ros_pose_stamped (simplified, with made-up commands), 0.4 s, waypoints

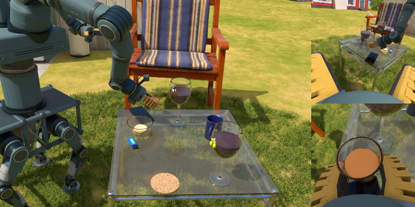R 421 -467 549, 67 -45 -59, -55 -83 0, 48. L 508 38 750, 2 -100 -7, -100 -1 -6, 87. Camera -472 -1250 1140, 68 58 -45, 66 -75 4
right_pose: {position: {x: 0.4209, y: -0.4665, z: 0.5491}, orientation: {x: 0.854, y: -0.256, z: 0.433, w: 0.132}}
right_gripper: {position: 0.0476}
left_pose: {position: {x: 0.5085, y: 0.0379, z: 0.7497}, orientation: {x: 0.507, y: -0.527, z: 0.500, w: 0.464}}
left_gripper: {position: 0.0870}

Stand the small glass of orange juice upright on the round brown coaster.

right_pose: {position: {x: 0.3067, y: -0.5898, z: 0.5657}, orientation: {x: 0.812, y: -0.363, z: 0.416, w: 0.189}}
right_gripper: {position: 0.0379}
left_pose: {position: {x: 0.5083, y: 0.0379, z: 0.7497}, orientation: {x: 0.507, y: -0.527, z: 0.500, w: 0.464}}
